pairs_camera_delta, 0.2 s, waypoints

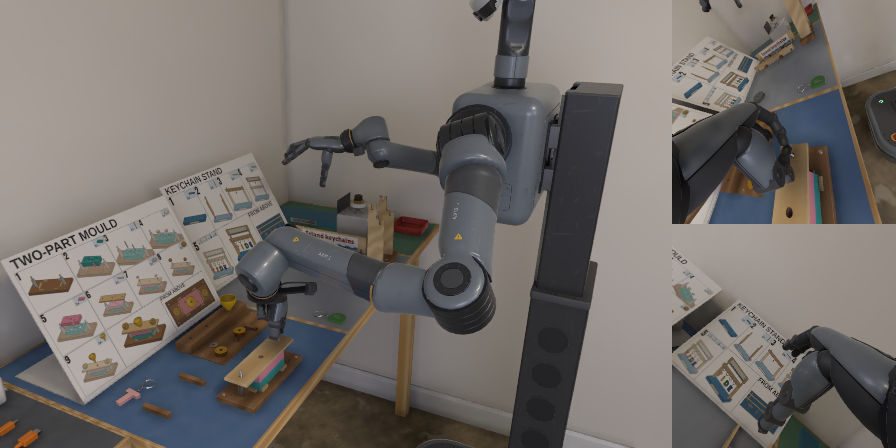R -86 -146 1509, -50 76 41, -84 -54 -1, 96, tips 17 -13 122, 29 106 123, 6 107 125, -18 107 121. L -121 222 1121, -1 93 36, 4 36 -93, 3, tips 17 -31 107, 25 -58 109, 6 -44 65, -13 -41 58. Camera 682, 1 -93 -36

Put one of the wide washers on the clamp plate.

R: position x=+0 y=+0 z=+0 thumb thumb_x=+0 thumb_y=+0 thumb_z=+0 index index_x=+0 index_y=+0 index_z=+0 middle middle_x=+0 middle_y=+0 middle_z=+0 ring ring_x=+0 ring_y=+0 ring_z=+0 | L: position x=-1 y=+2 z=+1 rotation rx=+0.0 ry=+0.2 rz=+0.1 grip=-3 thumb thumb_x=+1 thumb_y=-4 thumb_z=-2 index index_x=+0 index_y=+4 index_z=-2 middle middle_x=+0 middle_y=+0 middle_z=+0 ring ring_x=+0 ring_y=+0 ring_z=+0
